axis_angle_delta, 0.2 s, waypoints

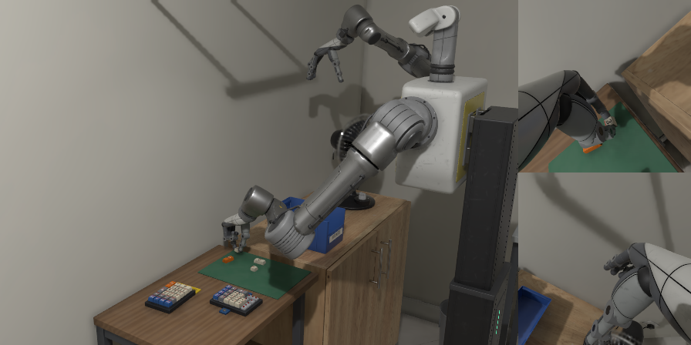R 536 -257 1382, 0 0 -100, 100 -6 0, 104, tips 9 -10 133, 25 112 135, 7 113 135, -11 113 131. L 652 122 835, 0 0 -100, -99 16 0, 4, tips 16 -35 134, 17 -64 135, 7 -48 75, -11 -44 67. Base. Camera -365 1536 1647, 52 -80 -30, -83 -55 1

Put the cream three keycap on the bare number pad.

right position: 0.0 0.0 0.0; rotation: -0.37 -0.93 -0.03 0.2; thumb: 0.0 0.0 0.0; index: 0.0 0.0 0.0; middle: 0.0 0.0 0.0; ring: 0.0 0.0 0.0
left position: -2.4 2.7 0.7; rotation: 0.01 0.01 1.00 10.8; gripper: 0.1; thumb: 0.1 -0.6 -0.2; index: 0.1 0.6 -0.2; middle: 0.0 0.0 -0.1; ring: 0.0 0.0 -0.2
base: 0.0 0.0 0.0
